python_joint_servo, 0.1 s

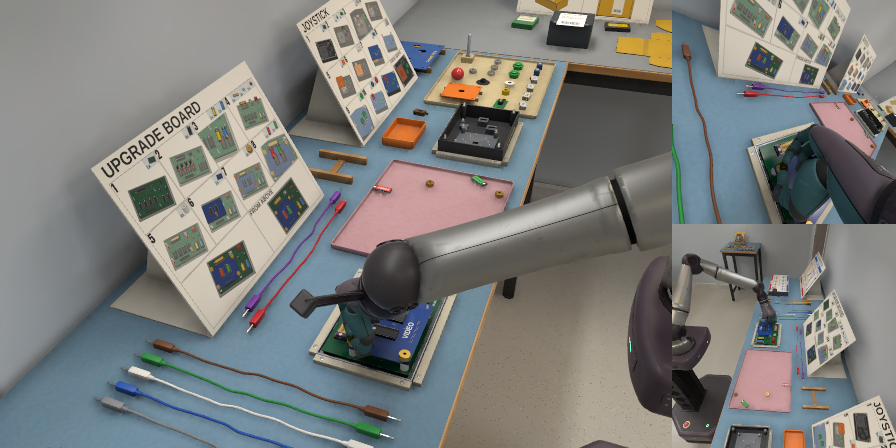R joints -74 48 -52 87 -1 56 87, 520 254 31, 0 1 -100, 62 -78 0, 3, tips 17 33 106, 18 59 108, 7 45 63, -10 43 56, -22 42 51. Torso joints 596. Base. Camera 276 859 693, 33 -75 -57, -92 -39 -3
arm.servo_j([-1.299, 0.831, -0.903, 1.516, -0.024, 0.978, 1.524])
arm.gripper.move(0.003)
arm.move_thumb(0.017, 0.033, 0.106)
arm.move_index(0.018, 0.059, 0.108)
arm.move_middle(0.007, 0.045, 0.063)
arm.move_ring(-0.010, 0.043, 0.056)
arm.move_little(-0.022, 0.042, 0.051)
torso.move(0.596)
base.move(0.000, 0.000, 0.000)

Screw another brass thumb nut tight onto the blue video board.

arm.servo_j([-1.259, 0.924, -0.922, 1.375, 0.055, 1.215, 1.700])
arm.gripper.move(0.006)
arm.move_thumb(0.018, 0.030, 0.106)
arm.move_index(0.018, 0.062, 0.108)
arm.move_ring(-0.010, 0.041, 0.056)
arm.move_little(-0.022, 0.042, 0.052)
